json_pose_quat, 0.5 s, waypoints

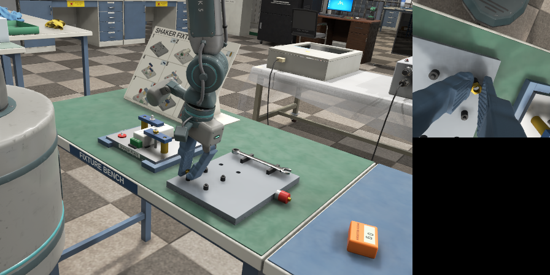R 447 -79 37, -1 18 -98, -8 98 18, 13. Base. Camera -77 -648 450, 66 64 -39, 72 -69 7
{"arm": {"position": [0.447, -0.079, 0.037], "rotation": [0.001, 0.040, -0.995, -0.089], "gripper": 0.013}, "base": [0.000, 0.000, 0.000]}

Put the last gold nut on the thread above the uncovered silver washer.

{"arm": {"position": [0.463, -0.033, 0.117], "rotation": [-0.017, 0.087, -0.992, -0.090], "gripper": 0.011}}
